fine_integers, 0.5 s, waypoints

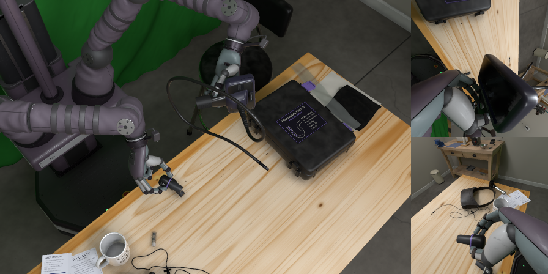R 641 43 221, 48 42 -77, 23 -91 -35, 27, tips 15 26 139, 24 67 140, 6 69 141, -9 36 57, -23 35 52. L 621 265 414, 32 -95 -4, -12 -8 99, 28, tips 16 -19 139, 22 -64 142, 4 -61 141, -12 -55 136, -27 -57 121. Camera 1139 -265 1428, -37 35 -86, 68 73 1
64144,4277,22136,-26182,-1825,-7514,2735,1516,2593,13939,2356,6711,14021,603,6945,14056,-914,3650,5728,-2275,3521,5154,62133,26465,41361,16118,1521,3560,2837,1594,-1885,13915,2227,-6360,14181,414,-6084,14109,-1233,-5491,13629,-2724,-5702,12073

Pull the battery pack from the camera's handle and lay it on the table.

64321,3827,9098,-28861,-991,-10345,1234,2116,6793,12039,2061,4366,13174,531,4691,13076,-909,3564,5780,-2274,3525,5148,62125,26488,41433,16122,1473,3601,1332,1350,-6520,12063,1893,-2909,12437,495,-4430,13303,-1122,-4630,13223,-2725,-5698,12075
